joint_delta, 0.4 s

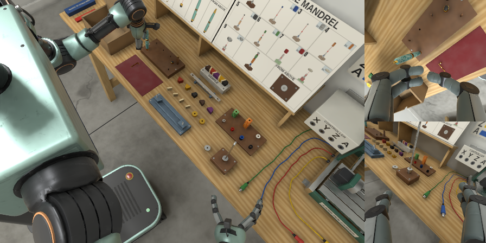R joints -41 58 102 -14 25 119, 408 -351 104, 75 55 -36, 66 -65 39, 126, tips 0 -75 146, 12 74 147, -12 74 147. L joints 8 23 110 10 -109 57, 467 390 133, 14 25 -96, -57 -77 -28, 6, tips 0 12 130, 12 -11 130, -12 -11 131. Torso joints 841. Base. Camera 170 -336 927, 27 35 -90, 84 -54 4

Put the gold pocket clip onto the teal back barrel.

L462416525358483792501t500500499i500500500m500500500 B500500500
